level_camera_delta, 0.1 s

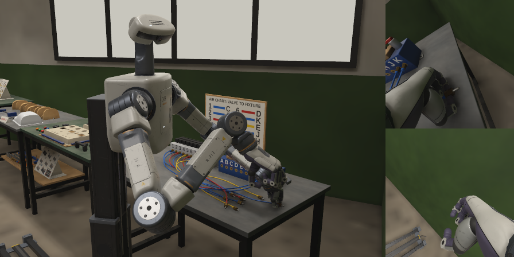R 216 411 979, 0 100 0, 98 0 -20, 16, tips 17 25 106, 17 69 108, 6 44 74, -10 41 66, -22 40 60. L 398 734 1541, 9 99 -6, -56 0 -83, 1, tips 18 -35 105, 19 -57 106, 7 -43 67, -10 -40 60, -21 -40 54. Base. Camera 728, 0 22 97, 100 0 0

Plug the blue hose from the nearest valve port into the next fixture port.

R501500500500500500501t500499500i499500500m500500500r500500499l500500500 L500489501500500500499t504476484i505523484m500500497r500499497l500500498 B500500500
